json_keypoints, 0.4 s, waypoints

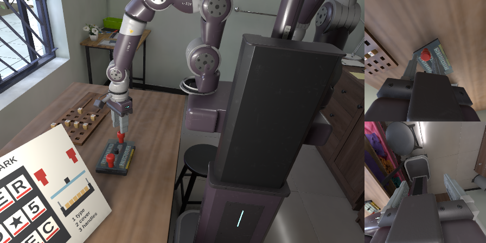R 306 -167 279, 0 0 -100, 0 -100 0, 94. L 25 461 110, 0 0 -100, -65 -76 0, 40. Base. Camera -739 223 661, 84 1 -54, 8 -99 10
{"right": {"points": [306.5, -166.5, 399.5, 306.4, -109.7, 279.4, 306.4, -223.7, 279.6]}, "left": {"points": [24.5, 460.9, 230.3, 5.4, 438.2, 110.2, 44.4, 483.3, 110.3]}, "base": [0.0, 0.0, 0.000]}

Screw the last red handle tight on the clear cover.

{"right": {"points": [306.5, -167.4, 399.4, 306.4, -110.6, 279.3, 306.5, -224.6, 279.4]}, "left": {"points": [20.8, 489.2, 296.8, 6.0, 452.3, 176.7, 36.5, 525.9, 176.8]}, "base": [0.0, 0.1, 0.000]}
